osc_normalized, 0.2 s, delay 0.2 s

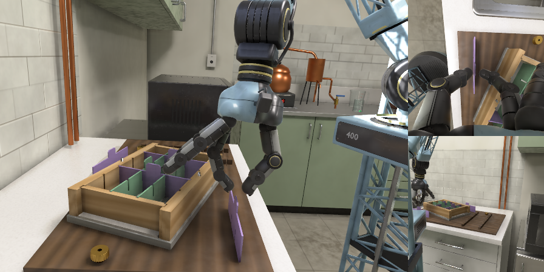R 589 46 117, 17 15 -97, 90 -43 9, 13, tips 0 -19 176, 30 125 157, 0 17 178, -30 124 157. Camera 865 461 331, -42 -87 -26, -90 42 6

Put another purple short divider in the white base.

[-0.002, -0.002, -0.001, 0.000, 0.000, 0.000, 0.83, 0.000, 0.000, 0.000, 0.000, 0.000, 0.000, 0.000, 0.000, 0.000, 0.000, 0.000, 0.000]
